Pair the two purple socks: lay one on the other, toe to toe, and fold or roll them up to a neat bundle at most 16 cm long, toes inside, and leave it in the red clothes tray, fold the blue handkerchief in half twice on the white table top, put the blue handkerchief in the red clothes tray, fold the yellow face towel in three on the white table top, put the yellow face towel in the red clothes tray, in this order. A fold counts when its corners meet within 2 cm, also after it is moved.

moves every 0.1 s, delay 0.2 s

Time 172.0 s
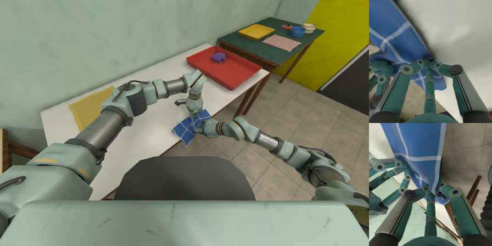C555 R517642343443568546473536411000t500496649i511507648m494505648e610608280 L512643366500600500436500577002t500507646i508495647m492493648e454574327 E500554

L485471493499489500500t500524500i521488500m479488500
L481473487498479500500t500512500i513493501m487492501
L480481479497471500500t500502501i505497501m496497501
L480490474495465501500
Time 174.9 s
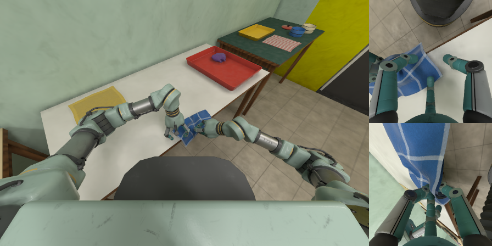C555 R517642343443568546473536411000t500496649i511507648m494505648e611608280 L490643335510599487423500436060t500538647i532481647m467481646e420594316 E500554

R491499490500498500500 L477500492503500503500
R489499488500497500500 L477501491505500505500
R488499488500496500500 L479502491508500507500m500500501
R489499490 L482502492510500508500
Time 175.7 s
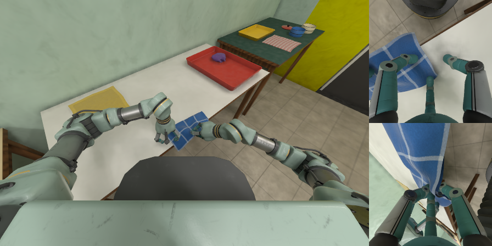C555 R512642338441568543477536410000t500496649i511507648m494505648e608610280 L477644331501600499423500436059t500538647i532481647m468480647e410593313 E500554

L500499499
Lm498502500
hold
hold
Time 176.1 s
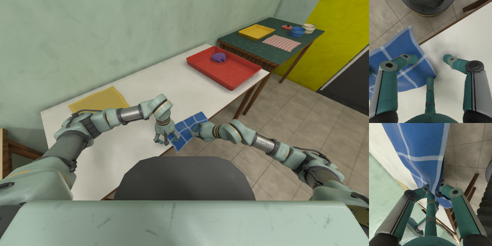C555 R512642338440568542477536410000t500496649i511507648m494505648e608610280 L477645331500600500423500437059t500538647i532481647m468480647e410593313 E500554

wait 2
R499496499 L499498501498500493500t500495500i496503500m504502500
R499493499 L497497503496500487500
R499491500 L496497504496500487500t500495500i496503500m504502500
R498491500501499499500 L495498504t500495500i496502500m504502500
R498493500 L497499503499500497500t500495500i496502500m504502500
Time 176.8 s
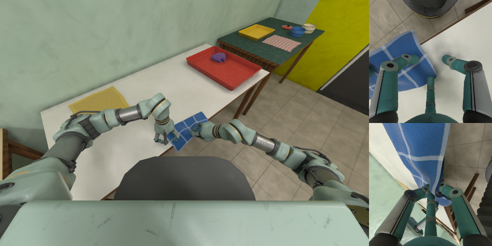C555 R512642338440568542477536410000t500496649i511507648m494505648e608610280 L477644331505600498423503437053t500534647i530483647m470483647e408594311 E500554

R497496500500499500500 L497499503t500495500i496502500m504502500
R496497500500499500500 L497499502t500495500i496502500m504502500
R495498500500498500500 L496499502t500495500i496502500m504503500
R495498500500498500500 L495499502t500495500i496502500m504503500
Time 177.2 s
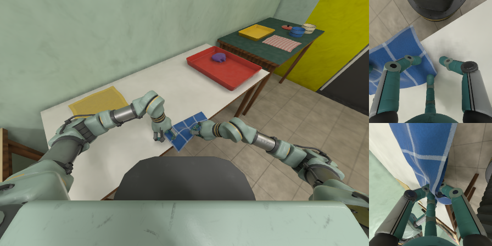C555 R511640338440568542478537410000t500496649i511507648m494505648e608609282 L476644333512599495423507436042t500528647i525486647m475485646e405596309 E500554

R495499501500498500500 L495499502t500495500i496503500m504503500
R495499501500498500500 L495499502t500495500i496503500m504503500
R495499501 L495499503t500495500i496503500m504503500
R495499500500498500500 L495499503t500495500i496502500m504502500
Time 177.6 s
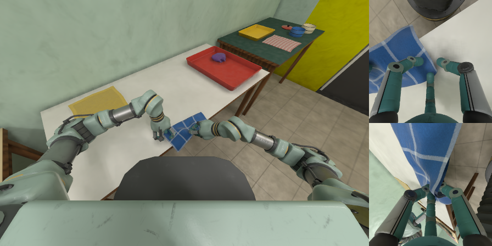C555 R510639339440568541480537409000t500496649i511507648m494505648e607609283 L475644333512599495423507436032t500522647i521488647m479488646e404595308 E500554

R496499500 L496499503t500495500i495502500m504502500
R496499500 L497499503t500495500i495502500m504502500
L497499503t500495500i496502500m504503500
L498499503t500495500i496503500m504503500
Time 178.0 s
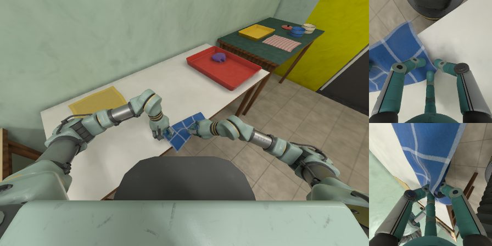C555 R508640339439568539482536409000t500496649i511507648m494505648e606609284 L473644335512599495423507436019t500515647i516491647m484490646e403595308 E500554

L499499502t500495500i496503500m504503500
L499499502t500494500i495503500m504503500
Lt500494500i495503500m504503500
L499499501t500494500i495503500m504503500
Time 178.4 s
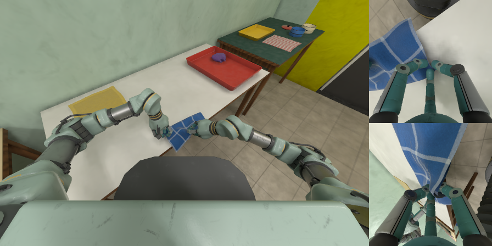C555 R508640339439568539482536409000t500496649i511507648m494505648e606609284 L473644336512599495423507436009t500510647i511494647m489493647e403595308 E500554

Lt500498499i494504499m505504499
Li493504499m506505499
L500500500i493505498m506505498
Li493505498m506505498
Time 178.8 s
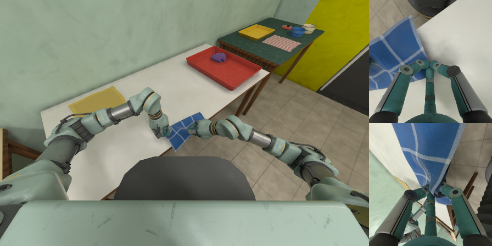C555 R508640339439568540482537409000t500496649i511507648m494505648e606609285 L473644337512599495423507436004t500509649i508495648m491493648e403594309 E500554

Lt500492496i494504496m505505496
Lt500488495i491506494m509507494
Lt500485493i488508491m512509491
hold
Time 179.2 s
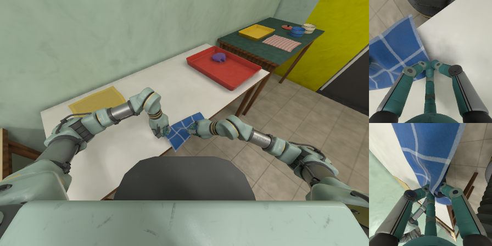C555 R508640339439568539482536409000t500496649i511507648m494505648e606609284 L473644337512599495423507436000t500510648i504496648m493494648e403594308 E500554

hold
hold
hold
hold
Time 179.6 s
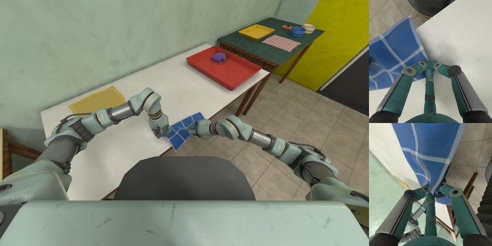C555 R508640339439568539482536409000t500496649i511507648m494505648e606609284 L473644337512599495423507436000t500508648i504497647m493494647e403594308 E500554

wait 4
R500500498t500508495i488492493m510493493 L499496499501500496500
R501502497501499501500t500484501i508504500m489505500 L499494499503499492500
R502504496t500453501i534518501m465519501 L498494498504499489500
R503505495501500502500t500444499i544525499m453527499 L498495498504499488500
R504505495501500502500i537521498m460523498 L498497497504500488500
R504504495502500502500t500479496 L498498498504500488500
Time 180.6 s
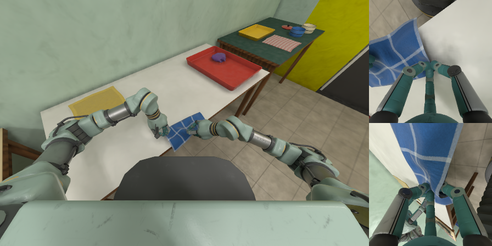C555 R508641339438568539482537409044t500468651i526515650m477514650e607610283 L473643337520598498424515436000t500508648i504497647m493494647e399597304 E500554

R505503495502500502500t500493498 L498499498505500487500
R505502494502500502500 L498499498505499487500
R506502494501500503500 L498499498505499487500
R507502494502500503500 L498499497504499488500
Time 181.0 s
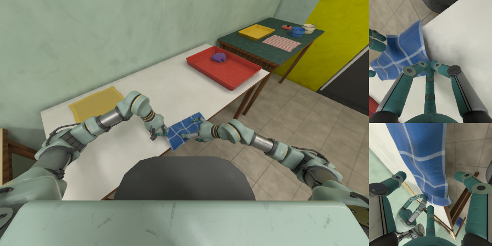C555 R510642337436565541481538409110t500437647i554531647m446532647e609611279 L472643337534594502427528437000t500508648i504497647m493494647e394602297 E500554

R508502493502500503500 L499500498504499488500
R509502492502500503500 L499500497504499488500
R508503489 L499499498505500487500
R508504487502500503500 L498499498505500488500
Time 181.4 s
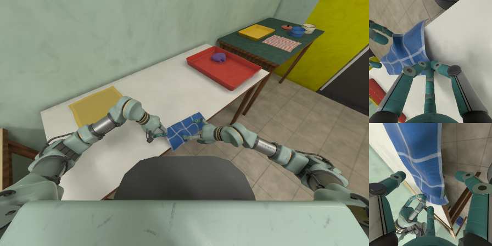C555 R512643336434563542480539410111t500437647i555532647m445532647e611611275 L472643336546588507433540438000t500508648i504497647m493494647e390606289 E500554

R508505485e511498485 L498499498503500491500
R508505485502499503500e511497484
R507505486e510497487 Le502505496
R505506487501498503500
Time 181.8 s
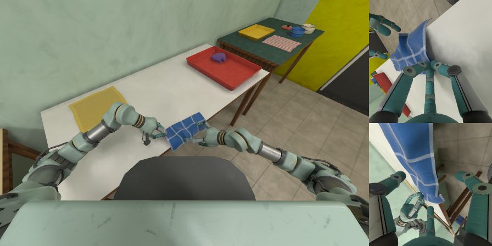C555 R514645332433560543479540411111t500437647i555532647m445532647e614611270 L472643336556582511438550440000t500508648i504497647m493494647e388609283 E500554

R501504488502498503500
R498503489502497503500
R493502488501497502500
R490502487501496502500
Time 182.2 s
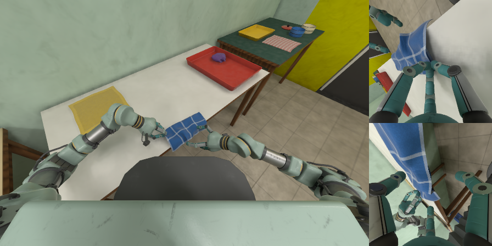C555 R516647328430557543479541411111t500437647i555532647m445532647e617611265 L472643336558581511439551440000t500508648i504497647m493494647e389610282 E500554

R487502485501495502500
R486502485501495502500
R486501486501495502500
R486501487501495502500
